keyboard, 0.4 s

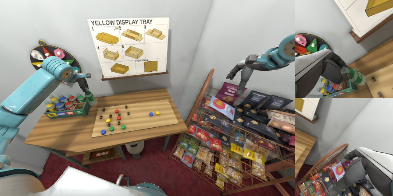R 382 257 354, 0 100 0, 26 0 96, 96, tips 15 -12 123, 21 106 124, 4 106 125. L -364 372 452, -1 100 2, 39 3 -92, 15, tips 15 -33 124, 21 -64 125, 4 -61 125. Base. Camera 595, 0 70 72, 100 0 0

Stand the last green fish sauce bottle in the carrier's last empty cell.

L> a89 f5 w6 q9 x14
